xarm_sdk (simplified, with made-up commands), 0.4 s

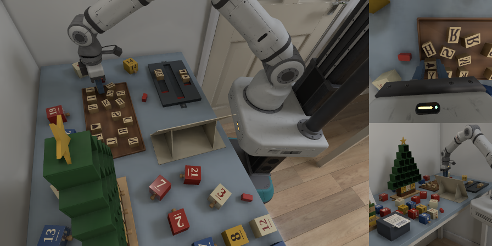R 697 -23 30, 0 0 -100, -40 92 0, 29. Base. Camera 463 564 601, -11 -60 -79, -99 4 11
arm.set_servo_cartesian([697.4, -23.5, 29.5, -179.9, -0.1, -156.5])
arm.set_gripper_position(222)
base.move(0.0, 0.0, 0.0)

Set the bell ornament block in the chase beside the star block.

arm.set_servo_cartesian([694.9, -23.5, 59.7, -179.9, -0.1, -157.5])
arm.set_gripper_position(0)
